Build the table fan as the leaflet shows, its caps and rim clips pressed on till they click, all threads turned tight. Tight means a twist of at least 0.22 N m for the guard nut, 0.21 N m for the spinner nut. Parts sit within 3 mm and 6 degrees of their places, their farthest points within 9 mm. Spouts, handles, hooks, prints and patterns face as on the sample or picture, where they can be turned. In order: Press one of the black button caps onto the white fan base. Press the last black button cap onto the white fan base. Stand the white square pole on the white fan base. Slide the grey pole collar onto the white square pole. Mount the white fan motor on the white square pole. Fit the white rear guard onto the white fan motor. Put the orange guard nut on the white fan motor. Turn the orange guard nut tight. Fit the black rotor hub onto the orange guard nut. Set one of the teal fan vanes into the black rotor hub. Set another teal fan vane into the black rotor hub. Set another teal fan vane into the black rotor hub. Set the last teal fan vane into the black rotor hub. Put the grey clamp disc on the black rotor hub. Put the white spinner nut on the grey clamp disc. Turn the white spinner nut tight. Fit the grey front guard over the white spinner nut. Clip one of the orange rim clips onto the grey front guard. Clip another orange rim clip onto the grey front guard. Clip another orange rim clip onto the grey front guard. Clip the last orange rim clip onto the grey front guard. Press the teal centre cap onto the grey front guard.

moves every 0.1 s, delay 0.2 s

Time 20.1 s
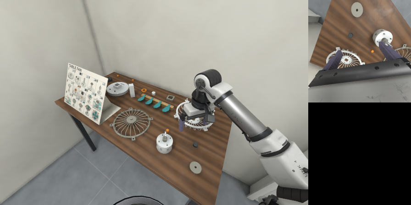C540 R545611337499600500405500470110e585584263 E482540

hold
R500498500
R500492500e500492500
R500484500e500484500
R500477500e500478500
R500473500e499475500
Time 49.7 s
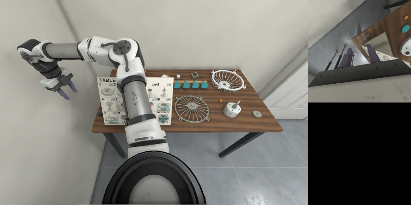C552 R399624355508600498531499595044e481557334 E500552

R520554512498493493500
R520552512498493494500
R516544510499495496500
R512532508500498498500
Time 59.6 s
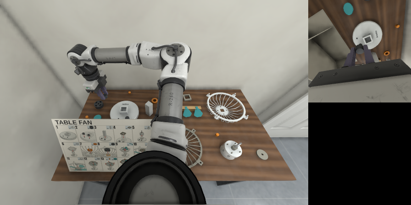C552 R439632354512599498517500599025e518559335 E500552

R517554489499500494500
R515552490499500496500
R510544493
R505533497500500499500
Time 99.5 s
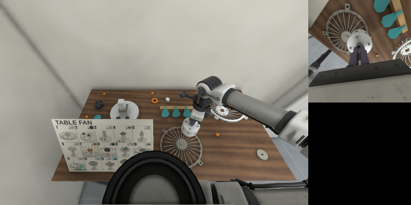C552 R543632326500600500540500592008e588551254 E500552

R449484521501492500500
R449485521500491500500
R449486521500491501500
R449487522500492501500
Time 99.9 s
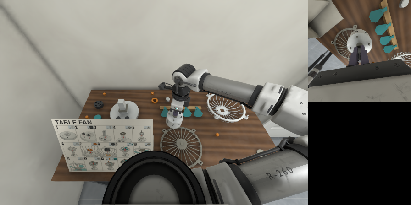C552 R520626336501600500527500596008e583548275 E500552

R448488522501492500500e477506552
R448489522501492500500e475514552
R448490521500492500500e471511549
R448489521500492500500
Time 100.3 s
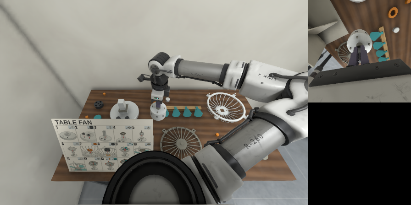C552 R501622344500600500517500598008e573550296 E500552

R448489521500492500500
R448489522501492501500
R448490522501493501500
R448490521501495500500
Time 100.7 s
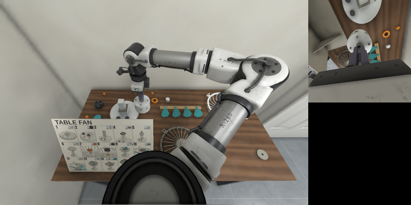C552 R477618354500600500505500600008e557550314 E500552

R449491520500496500500
R457494517
R467499514
R481508509
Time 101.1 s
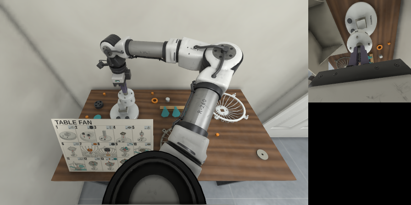C552 R459615361500600499499501600008e539550326 E500552

R492514504
R499512501
R501504500500499500500
hold
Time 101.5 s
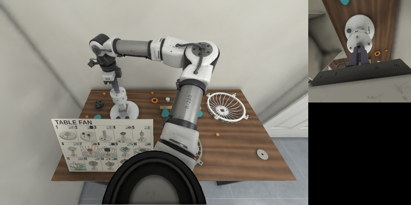C552 R452620364500600500499500600008e534553329 E500552

R500498499
hold
hold
R500499500
R500501500
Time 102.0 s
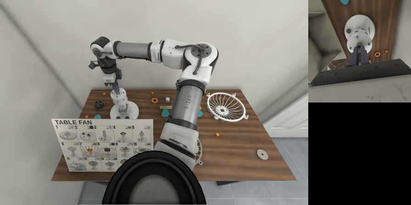C552 R452620364500600500498500600008e534553329 E500552

R500504500501501500500
R500505500
R500504499
R500504500
